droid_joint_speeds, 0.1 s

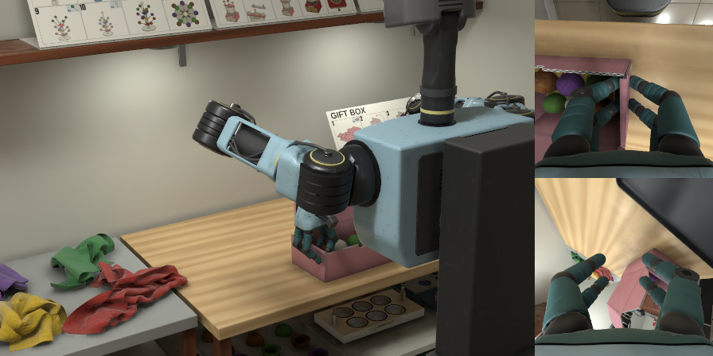R joints 83 48 -91 51 -46 76 -38, 601 -287 153, 11 67 -74, -82 -36 -44, 46, tips 19 -31 131, 19 31 131, -19 31 131, -19 -31 131. L joints 103 17 -124 101 -79 51 167, 423 13 61, 0 -14 -99, -2 99 -14, 3, tips 18 12 130, 19 -7 131, -19 -7 130, -19 12 130. Torso joints 738. Base. Camera -972 952 827, 82 -47 -32, -51 -86 -3

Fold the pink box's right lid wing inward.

[0.00, 0.00, 0.00, 0.00, 0.00, 0.00, 0.00, 0.59, 0.000, 0.000, 0.000, 0.000, 0.000, 0.000, 0.000, 0.000, 0.000, 0.000, 0.000, 0.000, 0.00, 0.00, 0.00, 0.00, 0.00, 0.00, 0.00, 1.00, 0.000, 0.000, 0.000, 0.000, 0.000, 0.000, 0.000, 0.000, 0.000, 0.000, 0.000, 0.000, 0.000, 0.000, 0.000, 0.00]
